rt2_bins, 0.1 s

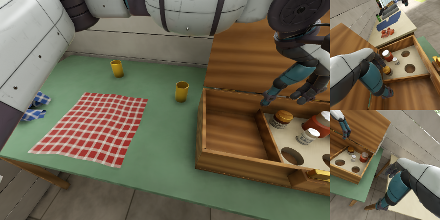R 418 -595 280, 0 0 -100, 100 -4 0, 100, tips 21 -2 154, 30 118 154, 6 118 154. L 622 -214 193, 0 -1 -100, -42 91 -1, 84, tips 21 -5 153, 30 -110 154, 6 -110 155. Base. Camera 252 24 442, 66 21 -72, 30 -95 0

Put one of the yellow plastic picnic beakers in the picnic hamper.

0 128 128 128 128 128 128 40 128 128 128 128 128 128 128 128 128 128 147 128 128 128 139 75 128 128 128 128 128 128 128 128 128 128 128 128
